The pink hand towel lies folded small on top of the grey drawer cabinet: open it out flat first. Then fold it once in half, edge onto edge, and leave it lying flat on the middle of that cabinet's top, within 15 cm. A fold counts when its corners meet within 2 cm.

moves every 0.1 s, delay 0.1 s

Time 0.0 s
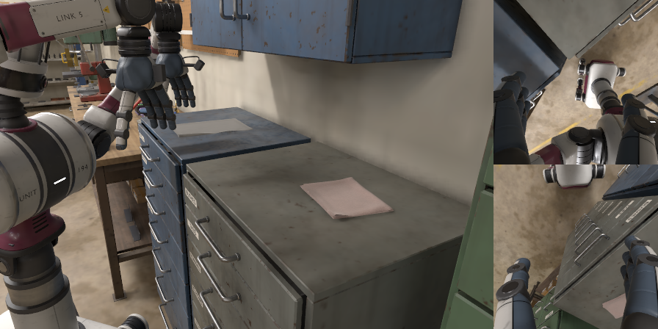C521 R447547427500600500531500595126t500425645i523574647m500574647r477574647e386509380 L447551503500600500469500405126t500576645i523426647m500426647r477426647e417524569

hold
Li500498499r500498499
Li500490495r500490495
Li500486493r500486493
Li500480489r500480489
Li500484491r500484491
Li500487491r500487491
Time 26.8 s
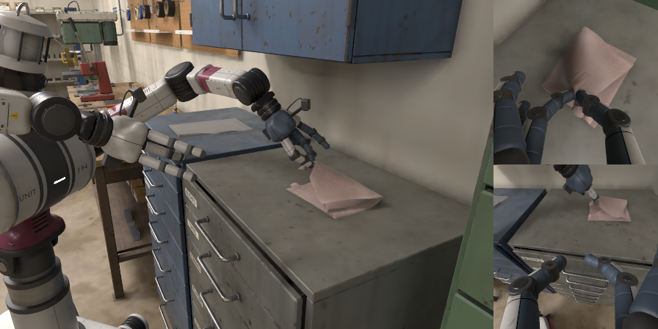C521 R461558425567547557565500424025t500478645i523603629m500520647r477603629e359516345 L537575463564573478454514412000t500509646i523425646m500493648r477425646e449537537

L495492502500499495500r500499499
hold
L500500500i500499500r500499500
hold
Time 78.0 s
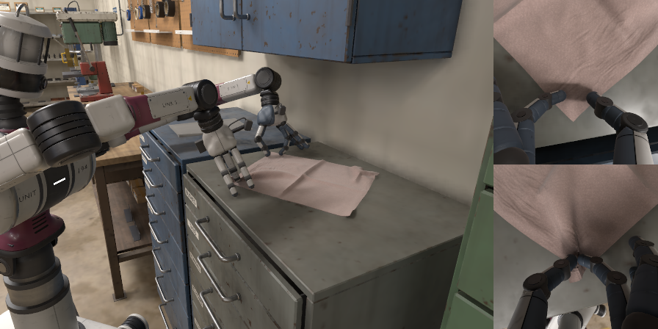C521 R491591473536593511525501403000t500493646i523578645m500510648r477585642e418543407 L521591523508591459403497474030t500526644i523398630m500478645r477397629e444563568

Lm500490503r500498498
Lt500510502m500489503
hold
Lt500507502m500489503
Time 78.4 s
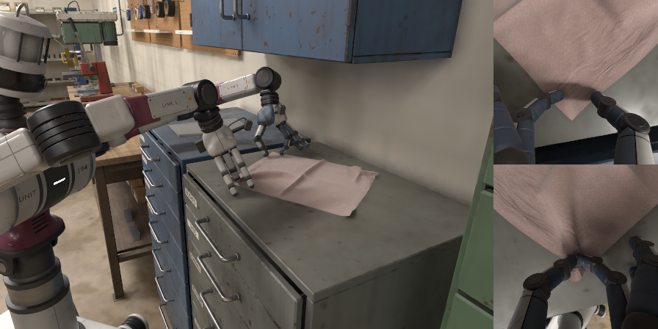C521 R491591473536593511525501403000t500493646i523578645m500510648r477585642e418543407 L521591523508591459403497474037t500531645i523398630m500476646r477399631e444563568

Lm500488502
Lt500504501
L501505500m500488502
L501499500t500502500
L501494500501499500500t500496499m500502500r500499499
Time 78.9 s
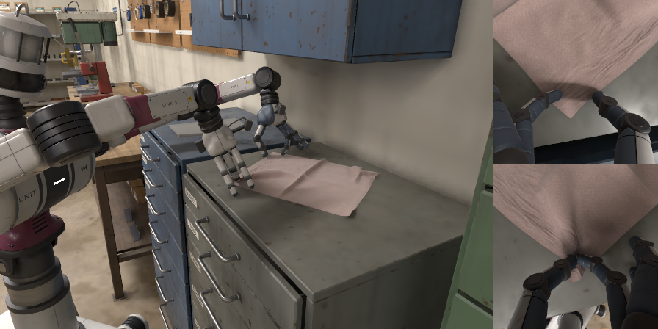C521 R491591473536593511525501403000t500494646i523578645m500510648r477585642e418543407 L520591523508591460403497474044t500534646i523398630m500472646r477399630e444563568

L501492500501497500500t500487497i500502502m500516496r500501501
L499492500501492501500t500478493i500504504m500533489r500504503
L497495500501483501500t500498499i500499499m500501500r500498498
L495497500502477501500t500504501i500498498m500490503
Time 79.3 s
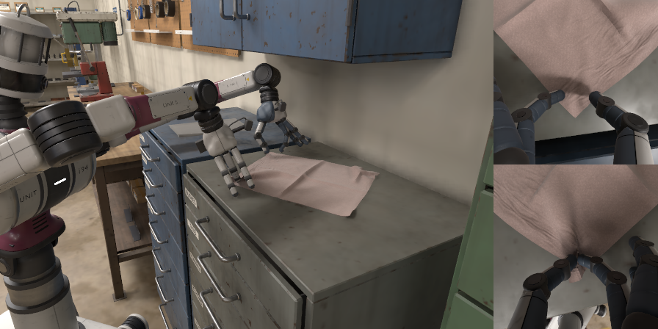C521 R491591473536593511525502403000t500494646i523578645m500510648r477585642e418543407 L520588523510592461405497469024t500525644i523399631m500483644r477400632e443562568

L494498501502474501500
L495498500501478501500
L497500500500485500500
L499501500500492500500
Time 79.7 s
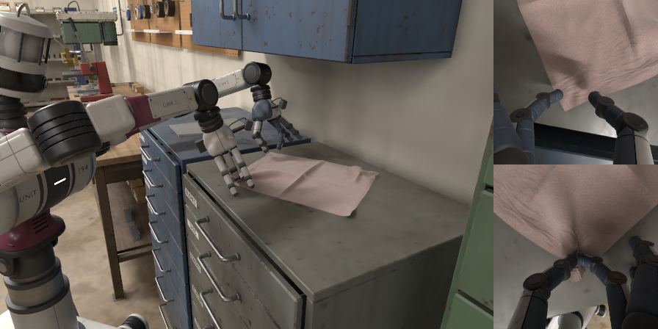C521 R491591473536593511525501403000t500494646i523578645m500510648r477585642e418543407 L518587523522593469422497437036t500528645i523397629m500474647r477398629e438561574

hold
hold
Lt500499500m500501500
Lt500495499i500502501m500509498r500501501
Lt500498500i500501500m500502500r500499500
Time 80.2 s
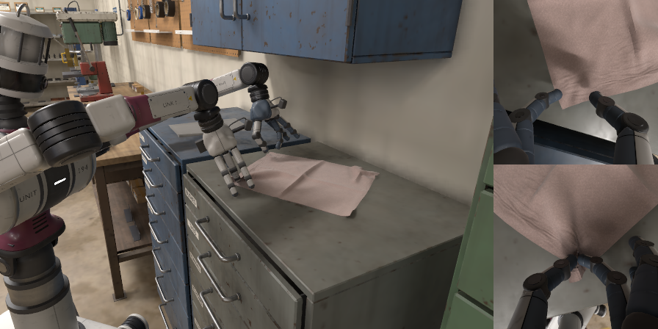C521 R491591473536593511525501403000t500494646i523578645m500510648r477585642e418543407 L518587524523593470425497433037t500528645i523397629m500473647r477398629e438561574

Lt500493498i500502502m500511497r500502502
Lt500500501i500498499m500498501r500500499
hold
Lt500502501r500498498
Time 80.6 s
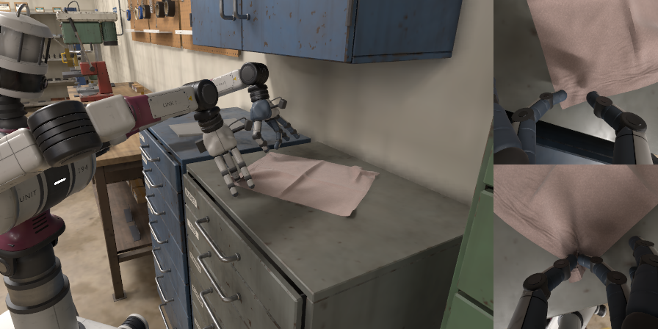C521 R491591473536593511525501403000t500494646i523578645m500510648r477585642e418543407 L518587524523593470425497434027t500524644i523398629m500480646r477399631e438561574

Lr500496496
Lt500501500r500496496
Lm500499500
L499502500r500496496
L497505500500499500500r500496496
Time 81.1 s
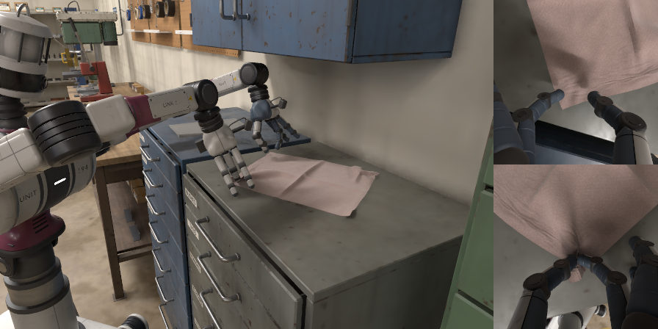C521 R491591473536593511525501403000t500494646i523578645m500510648r477585642e418543407 L518587523523593470425497434032t500526645i523397629m500476647r477401632e438561574

L496508500500498500500
L497509500
L498509500
L500509500
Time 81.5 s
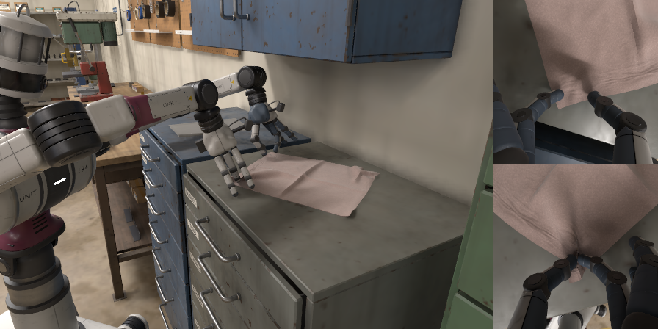C521 R491591473536593511525501403000t500494646i523578645m500510648r477585642e418543407 L517590523524593471427498432033t500526645i523397629m500476647r477400632e437562576

L501507500
L501506500
hold
hold
L500506499t500495500m500504501r500497497
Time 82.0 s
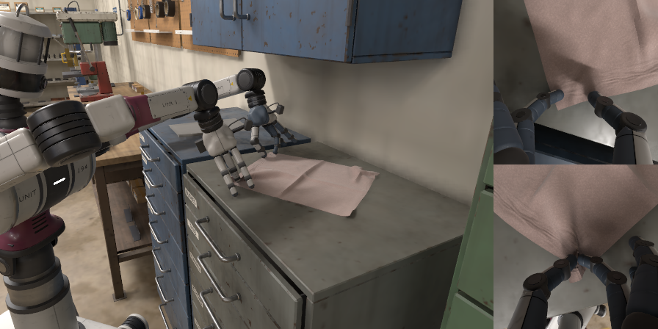C521 R491591473536593511525501403000t500494646i523578645m500510648r477585642e418543407 L516591523524592471427498432033t500526645i523397629m500476646r477400632e436563576

L500506498
L499506497t500495500
L499506496t500495500m500505500
L499506496t500495500m500505500
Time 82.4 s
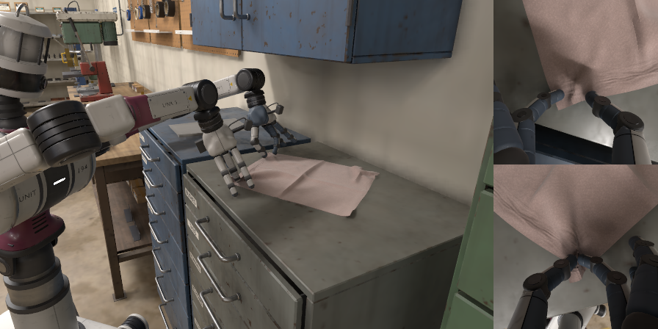C521 R491591473536593511525501403000t500494646i523578645m500510648r477585642e418543407 L516591523525592471427498432028t500522645i523397629m500476647r477401632e436563576

L499506495t500495500
L498506495t500495500m500505500
L499506496t500496500
L499506496t500496500m500504500
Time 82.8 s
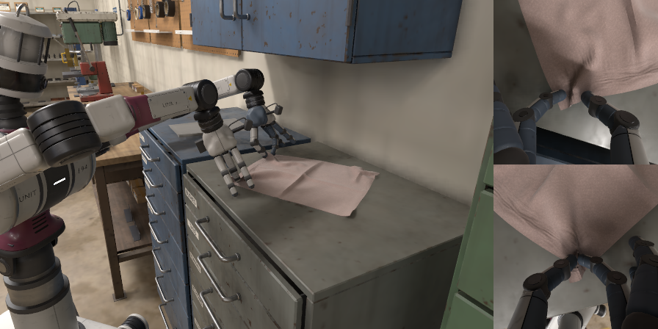C521 R491591473536593511525501403000t500494646i523578645m500510648r477585642e418543407 L515591521525592471427498432018t500515644i523397629m500480646r477401632e436563577

L499506496t500496501m500504501
Lt500497501
L500505497t500497501m500504501
L500506498t500496500m500505500
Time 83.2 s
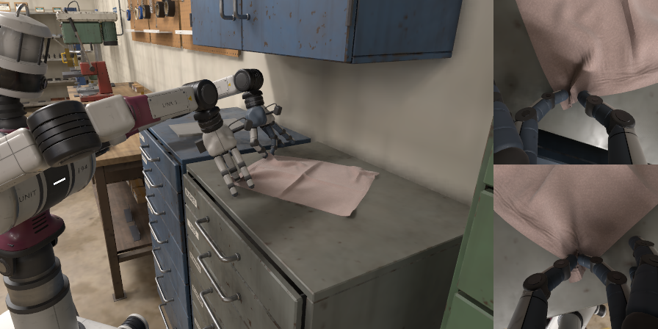C521 R491591473536593511525501403000t500494646i523578645m500510648r477585642e418543407 L514591520525592471427498432011t500511645i523397629m500482647r477401632e436563576

Lt500496500m500505500
Lt500496500m500505500
L502506500500499501500t500496500m500505500
Lt500496500m500505500
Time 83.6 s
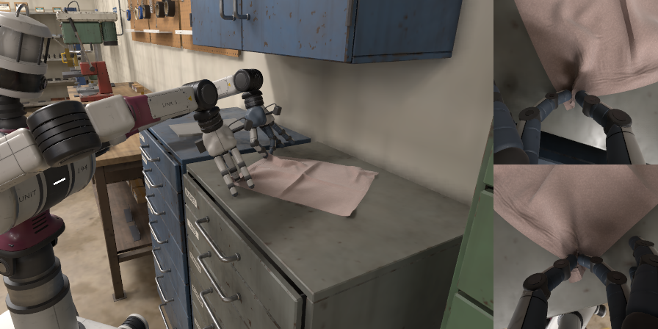C521 R491591473536593511525501403000t500494646i523578645m500510648r477584642e418543407 L514591520524592470427498432002t500507645i523397629m500488646r477401632e436563576

Lt500496500m500505500
Lt500496500m500505500
Lt500495500m500506500
Lt500499500m500504500
Lt500486493i500502502m500521490r500498498
Lt500474484i500505504m500538476r500501501
Lt500467477i500508506m500547463r500504503
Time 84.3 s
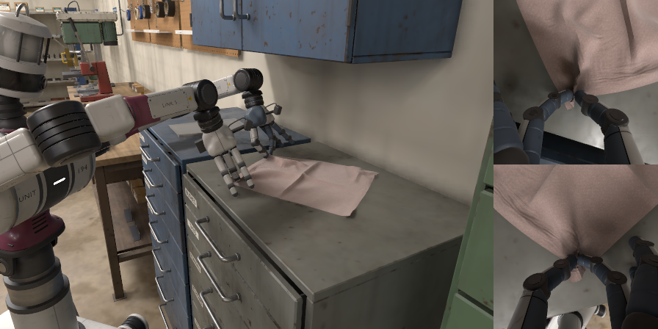C521 R491591473536593511525501403000t500494646i523578645m500510648r477584642e418543407 L514591520524592470427497432000t500507646i523398630m500489647r477402633e436563576

Li500507506r500505504
Li500506505m500546464r500506504
Li500507505r500507505
hold
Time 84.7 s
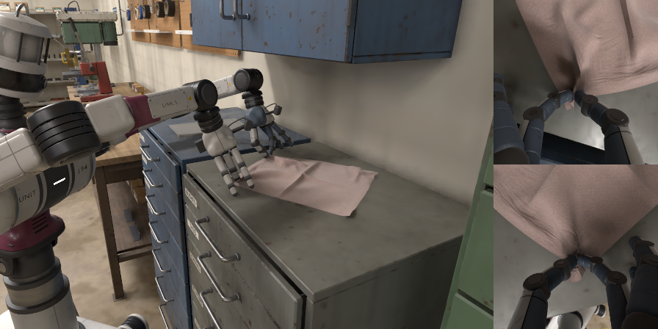C521 R491591473536593511525501403000t500494646i523578645m500510648r477584642e418543407 L514591520524592470427497432000t500506645i523405635m500489647r477406637e436563576

R501501501 L501506501500500500500i500504503r500506504
R499497499501498499500 L498501500497499496500i500505503r500504503
R497492498501497498500r500494503 L494496498494498492500i500505503
R495487496500496497500r500495503 L490489497491498488500i500502501r500502501
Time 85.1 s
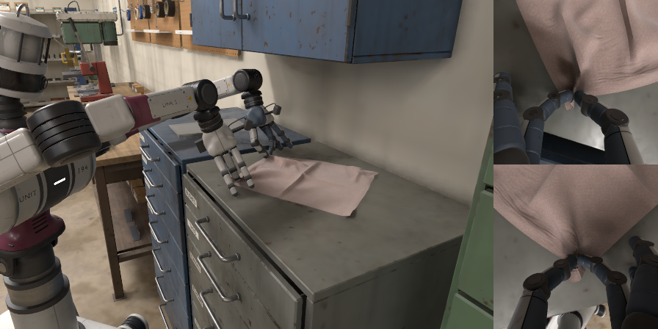C521 R491590473536593511526501404000t500494646i523578645m500510648r477583643e418542406 L514591520526591469427498431000t500506645i523411640m500489647r477410639e435564578

R494484494500495497500t500532479m500454466r500497501 L487483496490498486500i500502501
R493483493499493497500t500527484i500497501m500461475r500496502 L486481496490497486500i500502501r500499499
R493482491499493497500t500522488i500495502m500468482r500496502 L485481495490497487500
R492480490500493497500t500519491i500497502m500473486r500497501e494491481 L482479493492496490500i500503501
